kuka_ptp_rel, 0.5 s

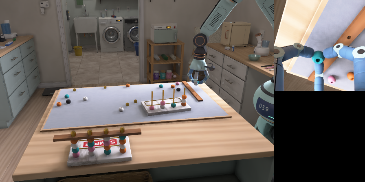R joints 44 28 118 6 31 -32, 309 -306 38, 1 -1 -100, 95 -31 1, 19, tips 0 -19 132, 14 8 132, -15 8 132. Torso joints 317. Base. Camera 1140 684 516, -39 -84 -38, -91 43 -1

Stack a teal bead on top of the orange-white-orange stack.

PTP_REL {A1 -11.78, A2 -2.74, A3 -5.33, A4 -2.04, A5 7.18, A6 22.16}
GRIP(4.3)
